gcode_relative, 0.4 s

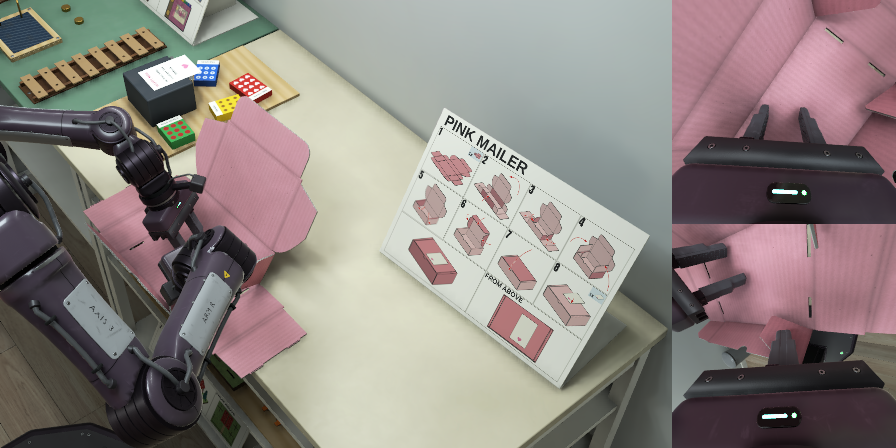R 341 -99 858, 0 47 -88, 0 -88 -47, 0. L 441 19 818, 21 -33 -92, -84 -55 0, 43. Base. Camera -63 -1048 2090, 43 54 -73, 78 -62 0

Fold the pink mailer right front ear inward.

T1 G91 G1 X-2.4 Y4.1 Z-0.4 A0.0 B0.0 C0.0 S0.5
T2 G91 G1 X-0.1 Y0.4 Z0.0 A0.0 B0.0 C0.0 S43.5
